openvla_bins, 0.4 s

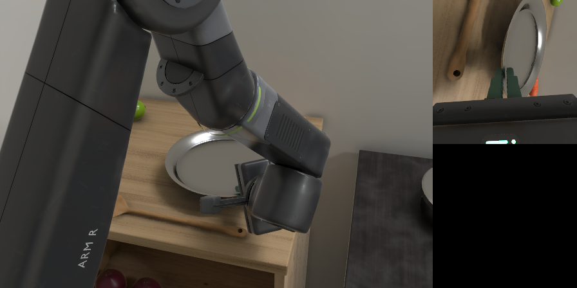R 47 86 825, -19 6 98, -20 -98 2, 6. Camera 1400, -5 -83 -55

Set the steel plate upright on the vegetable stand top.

135 140 135 126 128 128 51
